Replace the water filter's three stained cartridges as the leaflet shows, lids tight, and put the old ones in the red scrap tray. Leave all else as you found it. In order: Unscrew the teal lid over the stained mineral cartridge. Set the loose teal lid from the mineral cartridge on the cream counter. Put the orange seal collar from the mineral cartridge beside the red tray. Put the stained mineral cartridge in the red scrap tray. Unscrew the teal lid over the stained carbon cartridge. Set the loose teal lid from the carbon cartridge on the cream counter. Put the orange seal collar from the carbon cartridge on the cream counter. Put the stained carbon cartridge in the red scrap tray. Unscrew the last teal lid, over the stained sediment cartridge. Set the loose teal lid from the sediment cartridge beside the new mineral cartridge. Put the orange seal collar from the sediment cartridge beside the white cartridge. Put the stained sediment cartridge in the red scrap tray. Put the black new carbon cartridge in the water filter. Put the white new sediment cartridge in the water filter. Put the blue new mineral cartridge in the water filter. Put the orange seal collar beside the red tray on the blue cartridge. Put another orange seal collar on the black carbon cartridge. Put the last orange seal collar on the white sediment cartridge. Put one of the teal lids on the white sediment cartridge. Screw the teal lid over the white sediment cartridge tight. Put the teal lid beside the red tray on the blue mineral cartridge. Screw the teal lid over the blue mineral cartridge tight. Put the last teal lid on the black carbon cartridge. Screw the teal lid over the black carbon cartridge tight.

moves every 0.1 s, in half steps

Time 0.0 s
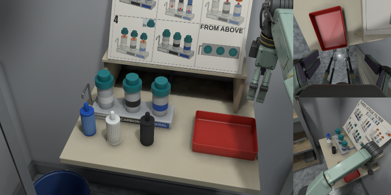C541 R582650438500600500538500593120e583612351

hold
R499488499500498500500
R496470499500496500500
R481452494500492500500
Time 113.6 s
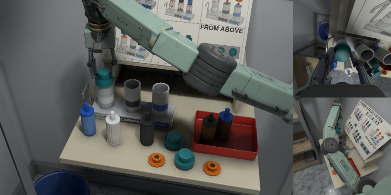C541 R469653460500600500600500500047e536610402

R500500500500582500500
R500502500500600500500
R500500500500610500500
R500500500500614500500
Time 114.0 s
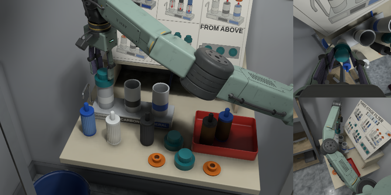C541 R469653459500600500571500429047e535612402

R500500500500614500500
R500500500500614500500
R500500500500612500500
R500500500500614500500
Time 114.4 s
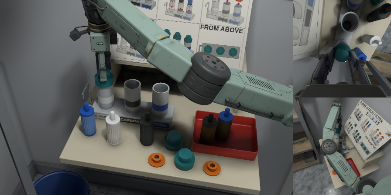C541 R469653459500600500496500400047e534615401

R500500500500616500500
R500500500500614500500
R500500500500614500500
R500500500500614500500
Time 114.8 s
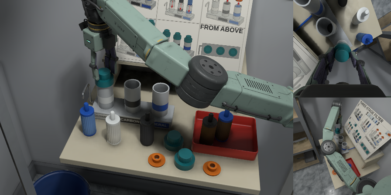C541 R469652459500600500423500436047e533618401

R500500500500614500500
R500502500500614500500
R500500500500614500500
R500500500500612500500
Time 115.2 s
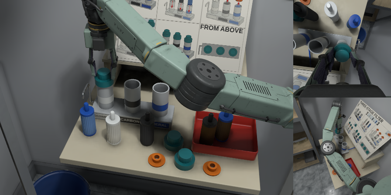C541 R469653459500600500401500514047e532620401

R500500500500614500500
R500500500500612500500
R500500500500614500500
R500502500500614500500
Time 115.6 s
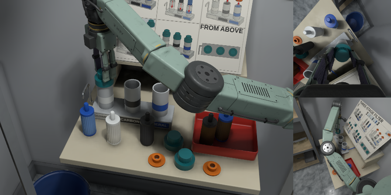C541 R469653459500600500444500583047e531622401

R500502500500612500500
R500502500500606500500
R500502500500594500460
R500502500500558500460
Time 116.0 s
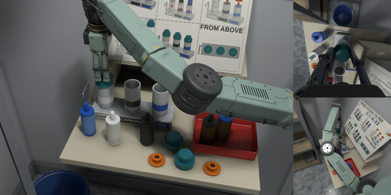C541 R469653459500600500512500599045e531623401

R500502500500520500460
R500500500500502500460
R500500500500498500490
R500500500500500500490
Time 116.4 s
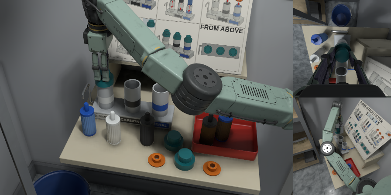C541 R469653460500600500516500599038e530624401

R500500500500500500490
hold
hold
hold
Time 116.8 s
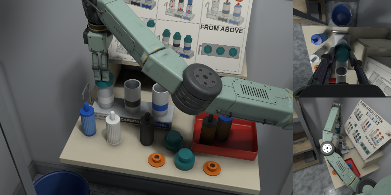C541 R469653460500600500516500599038e530624401

R500500500500460500500
R500500500500420500500
R500500500500396500500
R500500500500392500500
